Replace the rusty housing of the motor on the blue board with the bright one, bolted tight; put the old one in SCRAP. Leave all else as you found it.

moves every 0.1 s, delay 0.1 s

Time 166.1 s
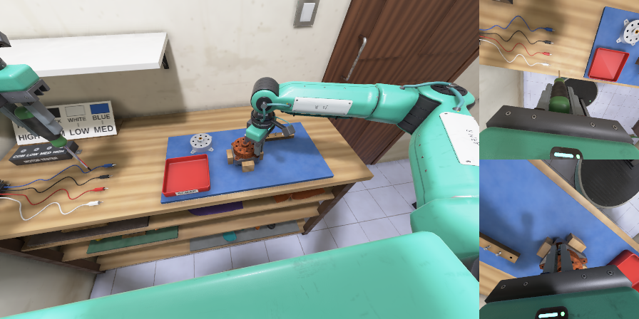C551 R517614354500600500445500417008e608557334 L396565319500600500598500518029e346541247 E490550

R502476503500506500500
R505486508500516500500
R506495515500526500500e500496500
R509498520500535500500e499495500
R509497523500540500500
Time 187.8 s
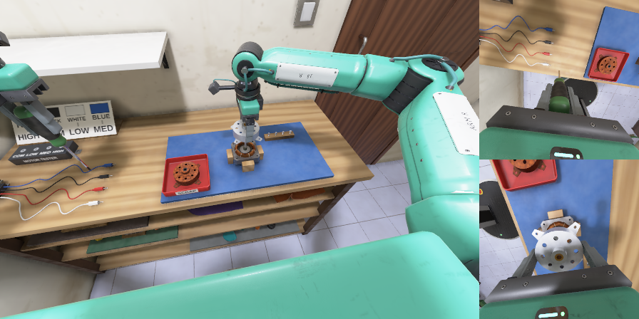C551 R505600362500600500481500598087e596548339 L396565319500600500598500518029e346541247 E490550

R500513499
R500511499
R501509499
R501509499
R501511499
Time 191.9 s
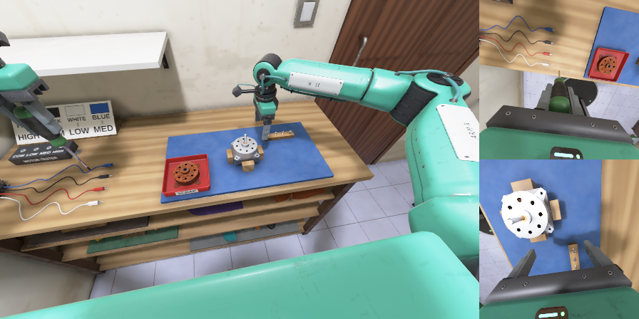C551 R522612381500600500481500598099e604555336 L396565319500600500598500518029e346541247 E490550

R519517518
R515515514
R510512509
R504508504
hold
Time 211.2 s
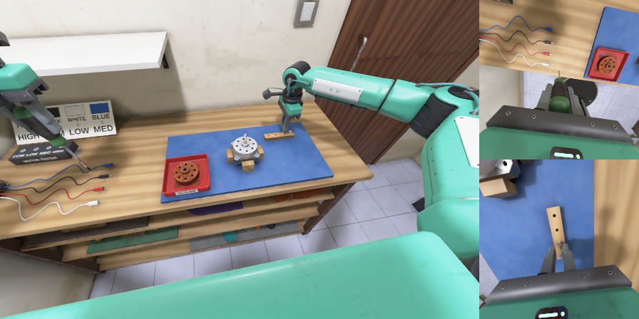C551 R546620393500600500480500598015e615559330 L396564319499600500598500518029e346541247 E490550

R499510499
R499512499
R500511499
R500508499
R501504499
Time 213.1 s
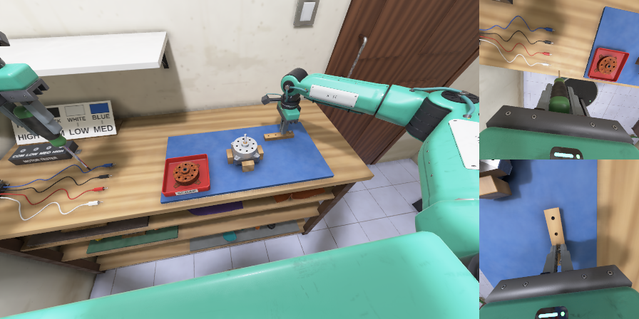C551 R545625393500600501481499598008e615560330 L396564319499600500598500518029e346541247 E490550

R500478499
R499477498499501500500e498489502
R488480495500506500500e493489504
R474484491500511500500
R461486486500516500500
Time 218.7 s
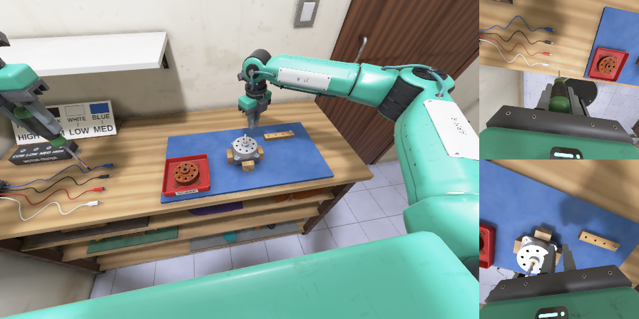C551 R518609382500600500580500561015e600553338 L396565318500600500598500518029e346541247 E490550

R553512517501519499500
R553513516501518499500
R553514515500518500500
R550514515500517500500
R544513514500516500500
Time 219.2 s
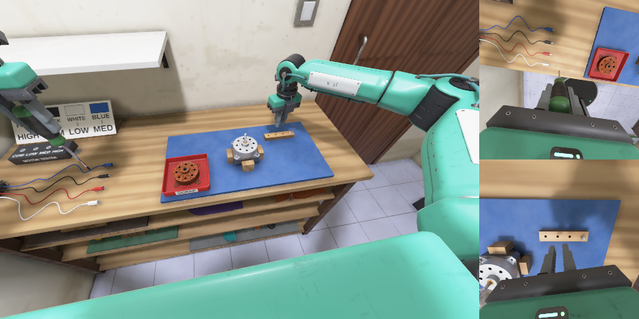C551 R544616392500600500595500531015e615555330 L396564319500600500598500518029e346541247 E490550

R532511509500511500500
R521508505500507500500
R509503502
hold
hold
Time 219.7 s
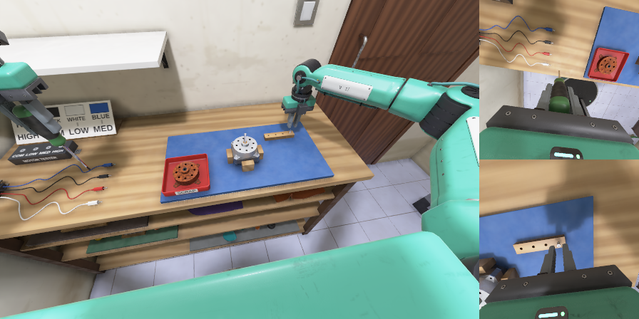C551 R554620395500600500598500520015e619557328 L396564319499600500598500518029e346541247 E490550

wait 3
R500500499
hold
hold
R500499499
hold
hold
R500504499
R500509498501501500500
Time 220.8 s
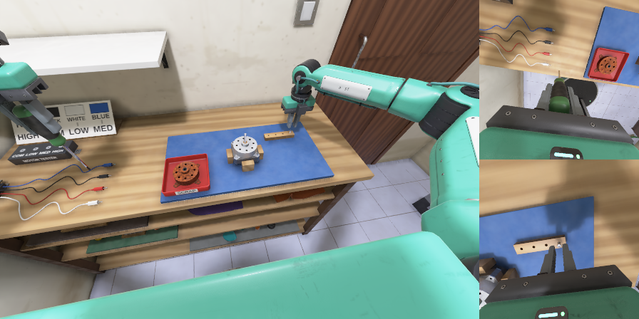C551 R554620395500600500598500520015e619557328 L396564319499600500598500518029e346541247 E490550

R500512498
R501511498
R500509499
R500507499
hold
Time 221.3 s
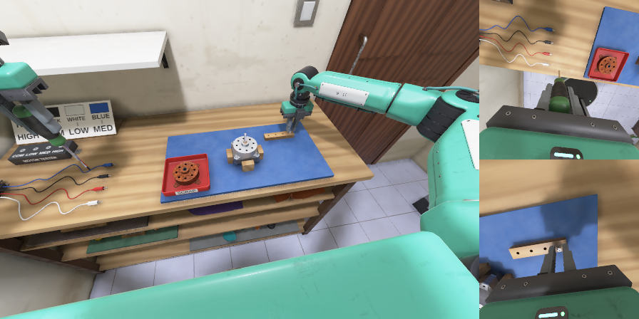C551 R553626395500600501598500519015e618560328 L396564319499600500598500518029e346541247 E490550

hold
R501499499
hold
R501499499500500500485
hold
hold
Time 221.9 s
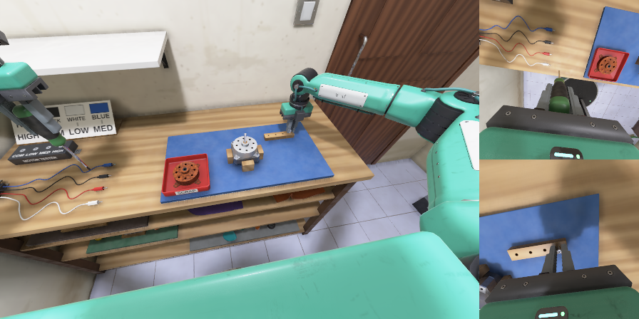C551 R554626395500600501598500519008e619560328 L396564319499600500598500518029e346541247 E490550

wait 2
R500495499
R500491499
R500485499
R500481499
R500477500
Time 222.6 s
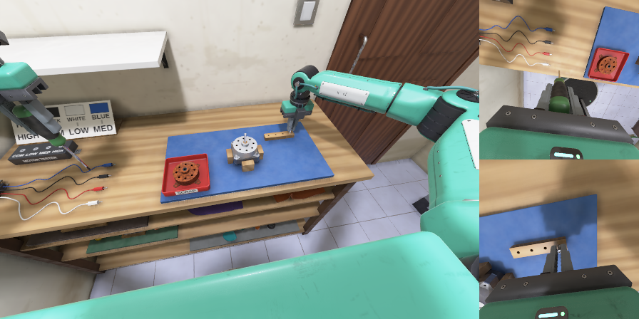C551 R554622395500600501598500519008e619558328 L396564319499600500598500518029e346541247 E490550

R498476498500501500500e497488502
R488481493500507500500
R475486486500514500500
R463488480500520500500
R455485477500524500500
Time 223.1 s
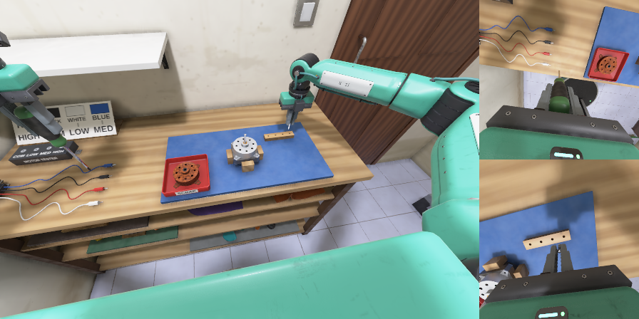C551 R547614391500600501600500506008e616554330 L396565319499600500598501518029e346541247 E490550

R452484476500527500500
R452485475500527500500
R453487475500527500500e473492514
R455491476500525501500e473493513
R464497481500521501500e478496510
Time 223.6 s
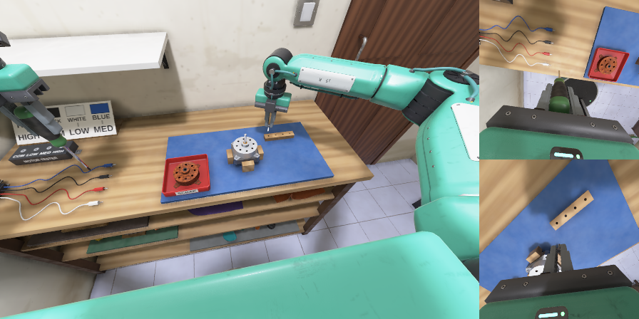C551 R522607378501600501592499460008e604551336 L396565319499600500598500518029e346541247 E490550

R475504486500515500500
R487508492500508500500
R495510496500503501500
R500506499
hold
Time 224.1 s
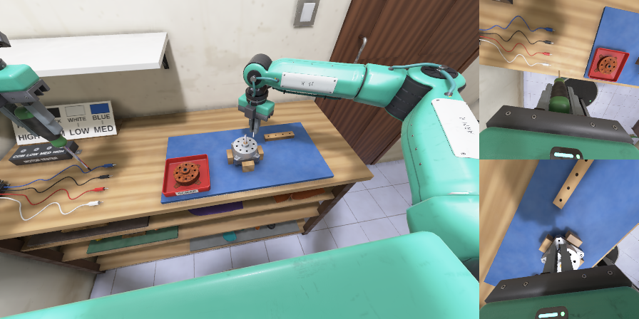C551 R513610373500600501582500443008e599552338 L397565319500600500598500518029e346541247 E490550

R502499499500500500500
hold
R501499499
hold
R500503499
R500509500
R500512500
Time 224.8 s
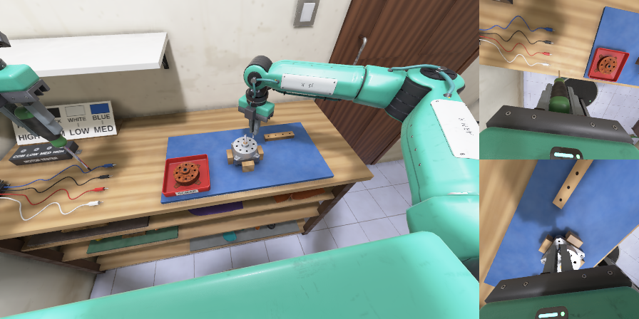C551 R513611373500600500582500443008e599552338 L396565319500600500598500518029e346541247 E490550

R500508499
R501504499
R501503499
R501503499
R500502499
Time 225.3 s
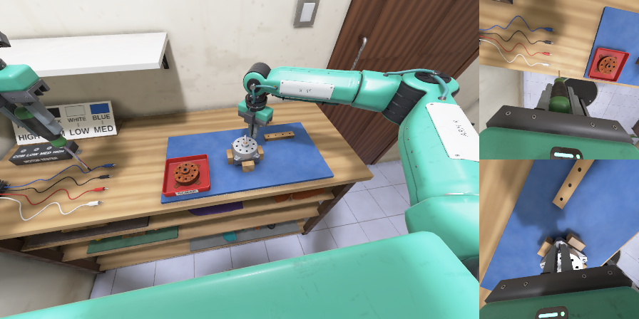C551 R513615373500600500582500443008e599554338 L396565319500600500598500518029e346541247 E490550

R500501499
R501501499
hold
hold
hold
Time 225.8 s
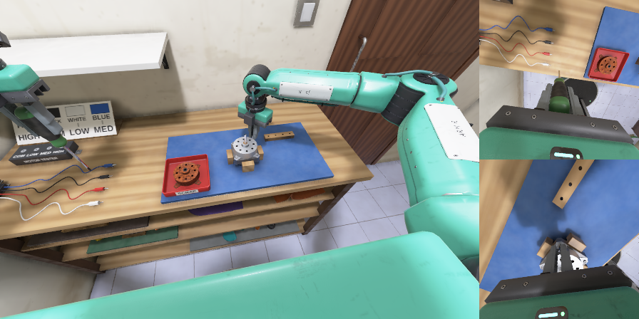C551 R513616373500600500582500443008e599554338 L396565319500600500598500518029e346541247 E490550

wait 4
R502504499
R502509499
R501511499
R500510499
R500506499
R501502499
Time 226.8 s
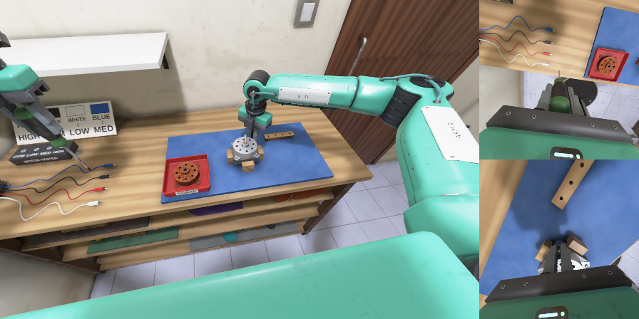C551 R513621373500600500582500443008e599557338 L396565319500600500598500518029e346541247 E490550

hold
hold
R501499499500500500540
R501499499500500500540
R501499499500500500538
hold
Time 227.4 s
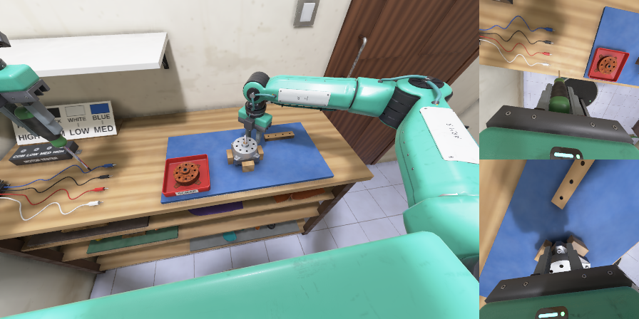C551 R513621373500600500582500443053e599557338 L396565319500600500598500518029e346541247 E490550

hold
hold
R501495500 L502499499
R501489500 L503499499
R501481499 L510499501500499500500
R501474499 L519500504500498500500
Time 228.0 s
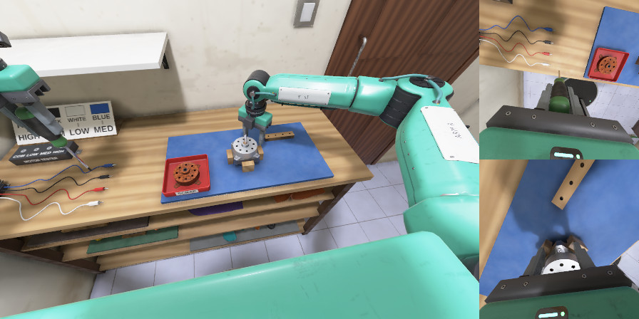C551 R513618373500600500582500443058e599555338 L397565319500600500598500518029e346541248 E490550

R504474499502495502500 L532501509500496500500
R509482497506486504500 L544503512500495500500
R516489494511477507500 L554503514500494500500
R520490492514470509500 L558503515500494500500
R522488491516466511500e548503472 L559503516500494500500e529487545
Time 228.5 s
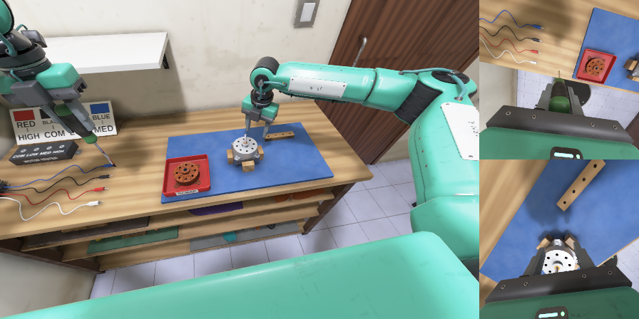C551 R517609372492599510593511465058e612553332 L417567325500600500596500526029e354537266 E490550

R521487491517464511500 L558504516500494500500
R521486490517464511500 L558504516501494500500
R521486489517464511500 L557505516501494500500
R521486488517464511500 L557505516500493500500
R521486487517464511500 L557504515500493500500
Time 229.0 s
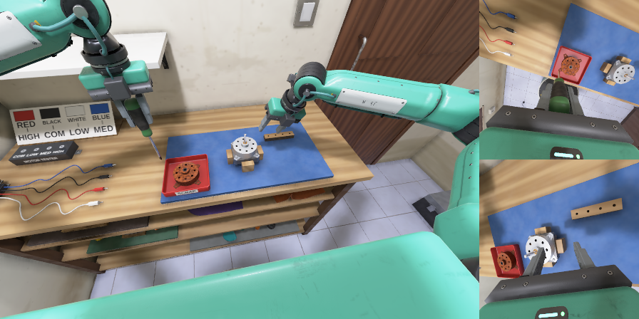C551 R528602368461589524589531533058e636557313 L446569335499600500593501537029e372532288 E490550

R521486487517463511500 L557504515501494500500e545491534
R521486487517463511500 L557504516501494500500
R521485486517464511500 L556504516501494499500
R521485485517464511500 L555504516500494499500
R521486484517463511500 L550506514500494500500
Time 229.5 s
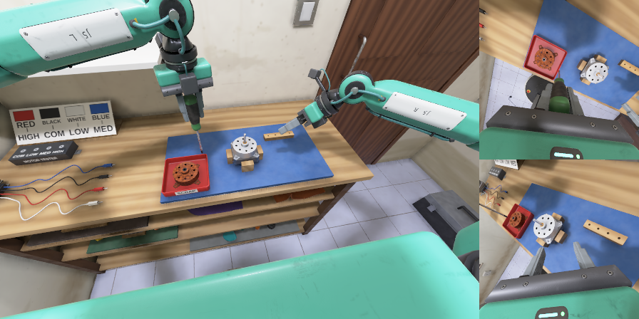C551 R539595361431572513543526587058e650561294 L476572344499600500588501547029e396528305 E490550

R521486484517463511500 L543508512501495500500
R520487484516467510500e504500492 L533511508501497499500
R516488486514472508500 L523513505501498499500
R511491490510480506500 L515514502
L510512501
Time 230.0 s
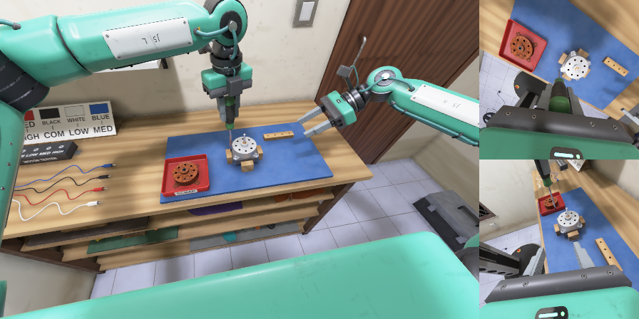C551 R549589354420558487485502599058e652562289 L495578349500600500585500553029e411530312 E490550

R500499497501497501500 L506508500
L502503499
R499499498
hold
hold
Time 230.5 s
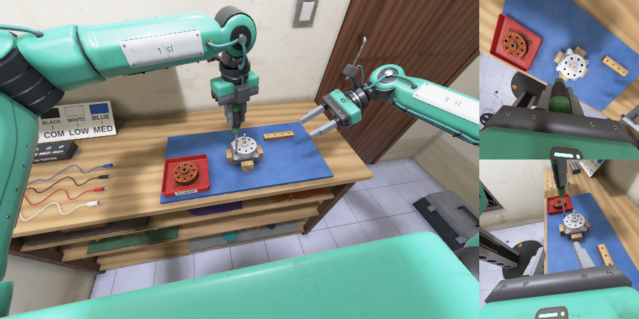C551 R550588354419557484480500598058e652562289 L497581350500600501585500553029e412531313 E490550

L499499499
R499499499
R498499499500500499500 L497499499
R497499499
hold
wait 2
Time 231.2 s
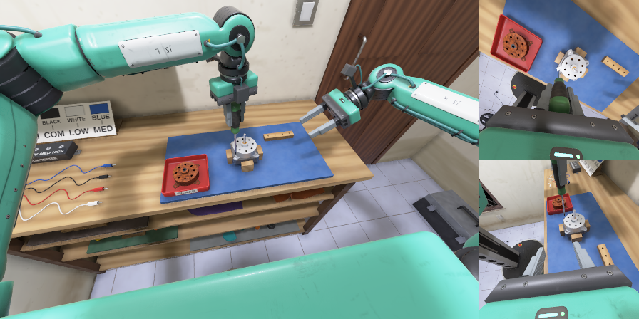C551 R550588354420558484480500598058e652562290 L497581350500600500585500553029e412531313 E490550

L499504498499501500500
L499508498499502500500
L499510498
L500508498500505500500
L499504499500524500500
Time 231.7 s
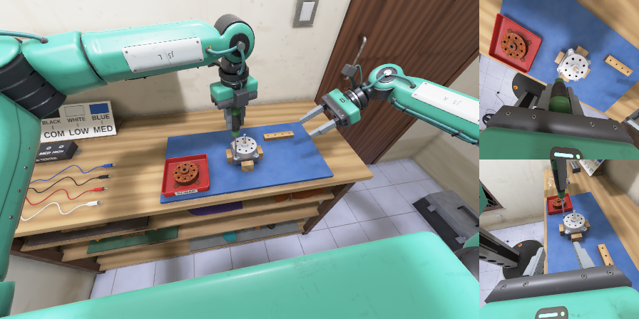C551 R550588354420558484480500598058e652562290 L497585350500600500587500550029e412533313 E490550

L499501499500546500500
L499501499500557500500
L499501499500560500500
L499501499500560500500
L499501499499560500500
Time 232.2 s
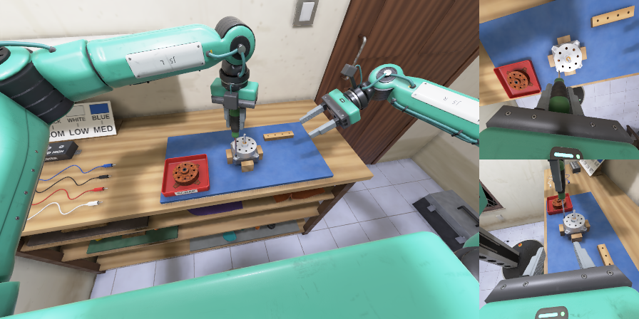C551 R550588354420558484480500598058e652562290 L497585350499600500591501459029e412538314 E490550

L499502499500560500500
L499502499500560499500
L499502499499560499500
L499502499499560499500
L499502499500560499500
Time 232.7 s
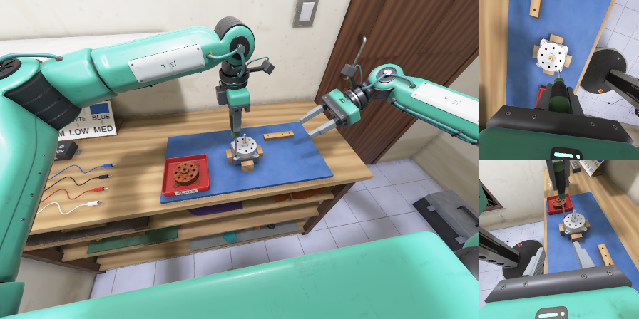C551 R550588354420558484480500598058e652562290 L497585350500600500508500400029e412542315 E490550

L499502498500560499500
L499502498500561499500
L500502499499561500500
L500502499499560500500
L499502499499560499500
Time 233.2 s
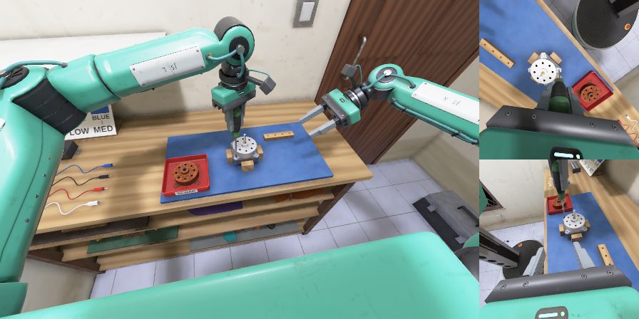C551 R550588354420558484480500598058e652562290 L497585350500600501416500445029e412545316 E490550

L499502498499560499500
L499502498499560499500
L500502498499560500500
L500502498499560500500
L499502498499561499500
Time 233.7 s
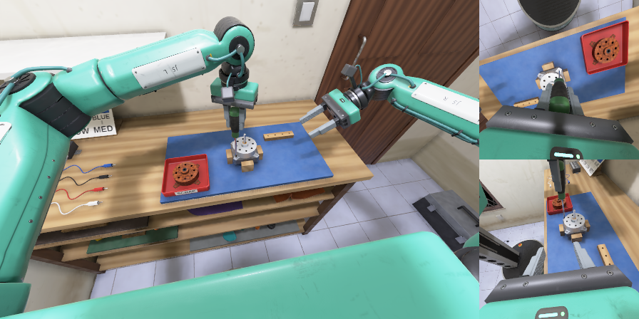C551 R550588354420558484480500598058e652562290 L497585350500600500412499547029e412548316 E490550

L499501498499557499500
L499494498499536499500
L500488498499510500500
L500488498499478500500
L499494499500453500500e500490499
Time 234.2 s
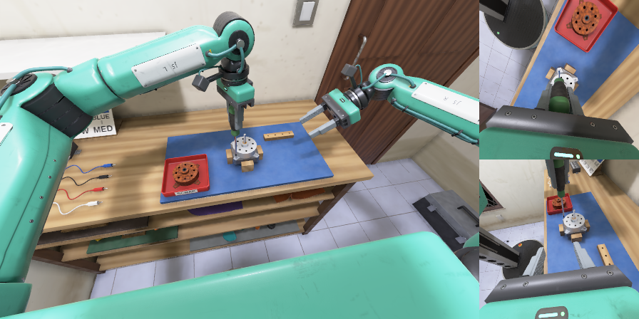C551 R550588354420558484480500598058e652562290 L497582350500600499437501578029e413547316 E490550

L499498499500441500500e499493499
L499499499500438500500
L499499499500438501500
L499498499500438501500
L499498499501438500500
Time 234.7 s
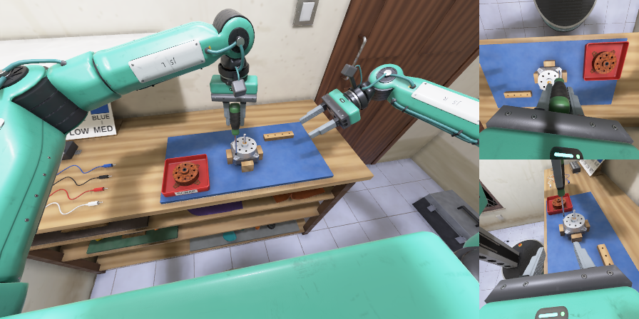C551 R550589354420558484480500598058e652562290 L497582350500600499402500480029e412544315 E490550

L499499498501437500500
L499499499500437500500
L499499499500438500500
L499499499500438500500e502490499
L499499499500437501500
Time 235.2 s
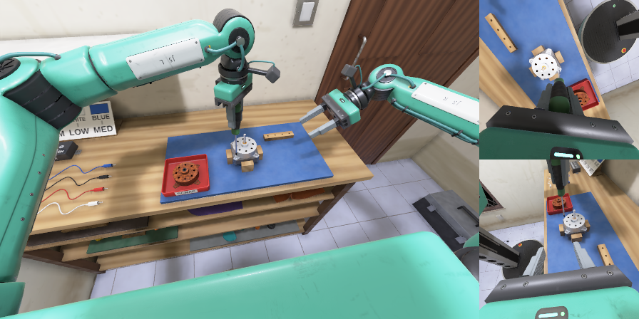C551 R550589354420558484480500598058e652562290 L497582350500600500475500403029e412540315 E490550

L499498499500437500500
L499499499501438500500
L499499498501438500500
L499499498500437501500
L499498499500437501500
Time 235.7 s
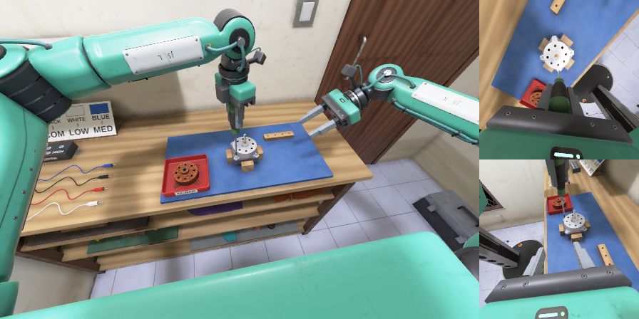C551 R550589354420558484480500598058e652562290 L497582350499600500577501436029e412535314 E490550

L499498499500438500500
L499499499500438500500
L498499499500442500500
L499498498500462500500
L499499498500485500500
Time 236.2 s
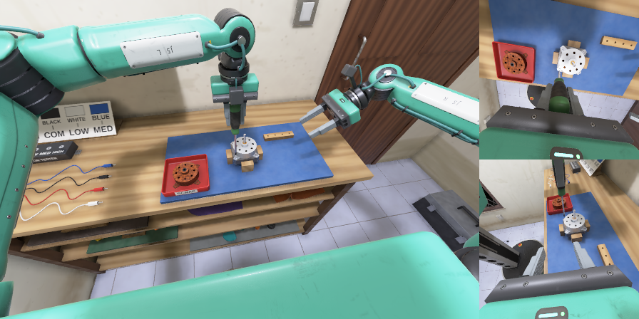C551 R550589354420558484480500598058e652562290 L497582350500600499596501528029e412531313 E490550

hold
hold
L500502499501481500500
L500506499501465500500e502494499
L499508499501472500500
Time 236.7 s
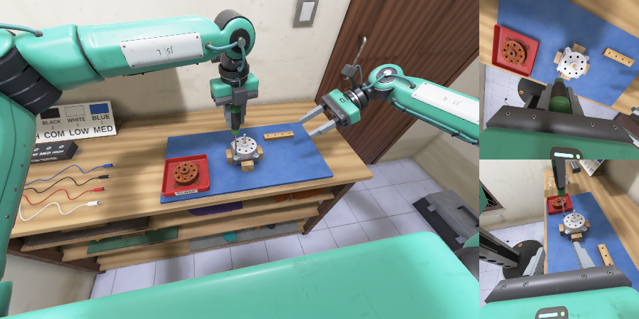C551 R550589354420558484480500598058e652562290 L497583350500600500585500553029e412530312 E490550

L499507499500493500500
L499505499500522500500
L499502499500546500500
L499501499500559500500
L499501499500562500500
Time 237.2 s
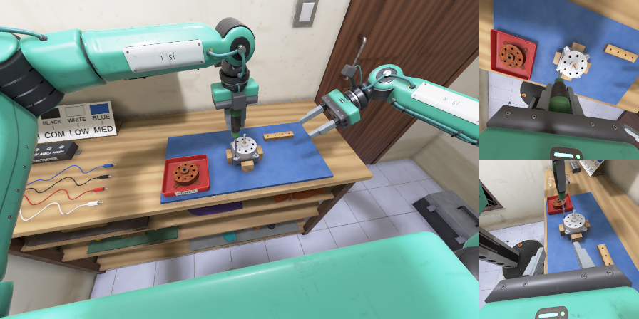C551 R550589354420558484480500598058e652562290 L497585350499600500599501512029e412533313 E490550

L499501499500562500500
L499501499500562500500
L499501499500562500500
L499501499500562500500
L499502499500562499500
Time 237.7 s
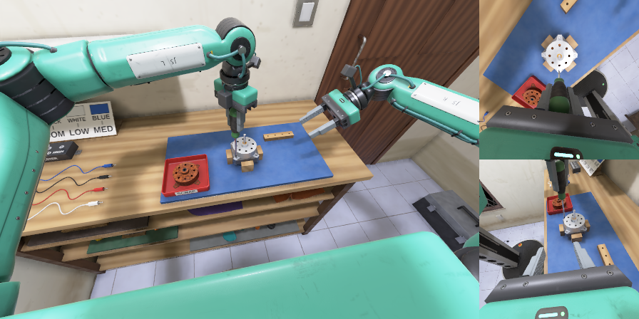C551 R550589354420558484480500598058e652562290 L497585350499600501556501417029e412538314 E490550

L499502499500562499500
L499502499500562500500
L499502500500562500500
L499502500500562500500
L499502499500562499500
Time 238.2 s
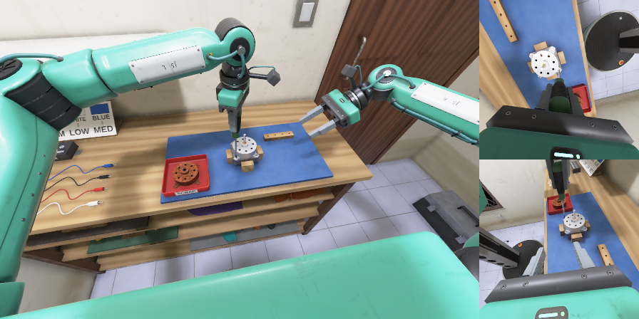C551 R550589354420558484480500598058e652562290 L497585350499600500452500412029e412542315 E490550

L499502499500562499500
L499502499500562499500
L500502499500562500500
L500502499500562500500
L499502499500562500500
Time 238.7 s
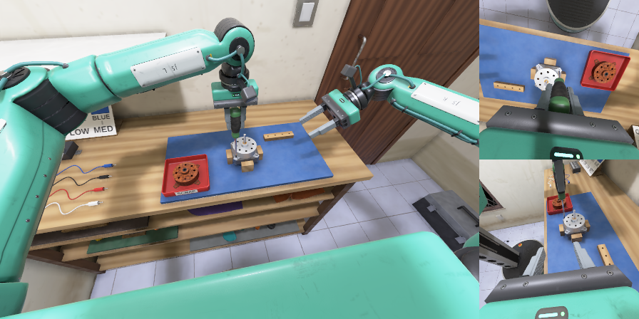C551 R550589354420558484480500598058e652562290 L497585350500600500400500503029e412545316 E490550

L499502499500562499500
L499502499500562499500
L499501499500558500500
L500494499500538500500
L500488499500512500500
